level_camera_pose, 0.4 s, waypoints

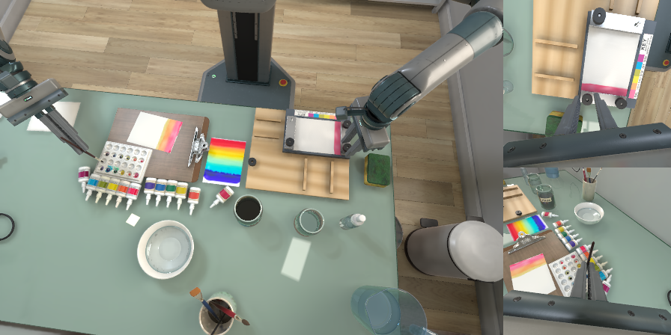R -457 629 267, 42 73 -53, -78 0 -62, 5. L 280 713 304, -1 100 0, -16 0 99, 32. Base. Camera 770, -1 95 32, 100 1 0
R386657317542573447422500438005 L570678326499600500484500599032 B500500500

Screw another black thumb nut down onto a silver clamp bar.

R386657317541574447422500438000 L570678326499600500504500600020
